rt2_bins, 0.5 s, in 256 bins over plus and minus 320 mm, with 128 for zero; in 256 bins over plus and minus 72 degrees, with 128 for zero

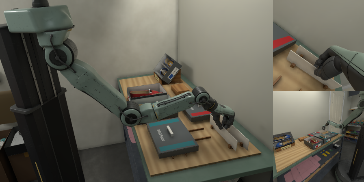R 708 395 86, 9 7 -99, 82 57 11, 0, tips 20 46 148, 31 64 150, 8 64 150, -13 50 70. Base. Camera 732 -659 767, -40 82 -41, 91 41 -7

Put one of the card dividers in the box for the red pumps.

0 119 133 145 127 128 135 254 128 128 128 128 128 128 128 128 128 128 129 127 128 128 128
